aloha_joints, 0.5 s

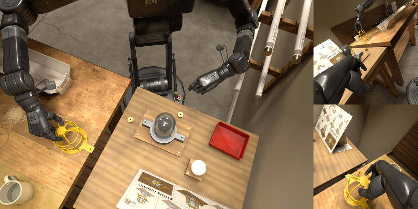R joints 52 77 -54 86 92 -48 12, 501 -458 160, 2 29 -96, 100 -5 1, 28, tips 15 17 124, 15 76 126, 7 43 74, -10 41 64, -21 39 57. L joints 10 41 -22 113 84 -63 -40, 346 120 59, -5 -35 -94, -36 88 -31, 27, tips 15 -18 124, 16 -76 125, 6 -44 74, -10 -40 66, -22 -39 60. Torso joints 392. Base. Camera 789 -173 947, -39 10 -91, 16 99 4
[0.176, 0.719, -0.391, 1.968, 1.473, -1.108, -0.690, 0.28, 0.015, -0.018, 0.124, 0.016, -0.076, 0.125, 0.006, -0.044, 0.074, -0.010, -0.040, 0.066, -0.022, -0.039, 0.060, 0.902, 1.338, -0.940, 1.502, 1.598, -0.844, 0.201, 0.29, 0.015, 0.017, 0.124, 0.015, 0.076, 0.126, 0.007, 0.043, 0.074, -0.010, 0.041, 0.064, -0.021, 0.039, 0.057, 0.392, 0.000, 0.000, 0.000]

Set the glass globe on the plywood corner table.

[0.176, 0.719, -0.391, 1.967, 1.474, -1.108, -0.690, 0.29, 0.015, -0.018, 0.124, 0.016, -0.076, 0.125, 0.006, -0.044, 0.074, -0.010, -0.040, 0.066, -0.021, -0.039, 0.059, 1.002, 1.313, -0.888, 1.549, 1.595, -1.009, 0.221, 0.29, 0.015, 0.017, 0.124, 0.015, 0.076, 0.126, 0.007, 0.043, 0.074, -0.010, 0.041, 0.066, -0.021, 0.039, 0.059, 0.392, 0.000, 0.000, 0.000]
